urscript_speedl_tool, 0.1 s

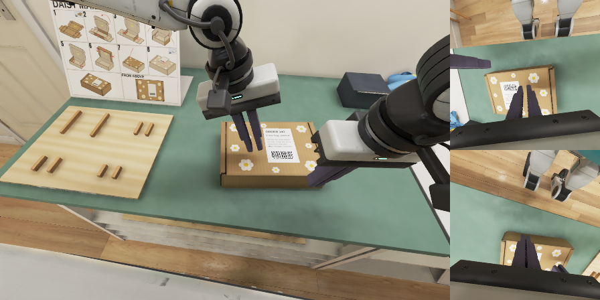R 181 341 187, -8 98 17, -100 -8 -2, 2. L 64 331 271, 30 95 0, -95 30 1, 11. Base. Head 9 53. Camera 1233, 0 79 61, 100 0 0

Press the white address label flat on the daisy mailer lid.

speedl(in_tool([-0.013, -0.188, -0.115, 0.29, 0.51, -0.03]), a=5) # right
rq_move(172) # right
speedl(in_tool([0.028, 0.216, -0.099, -0.30, -0.02, 0.01]), a=5) # left
rq_move(154) # left
set_base([0.000, 0.000, 0.00])
set_head([0.00, 0.00])
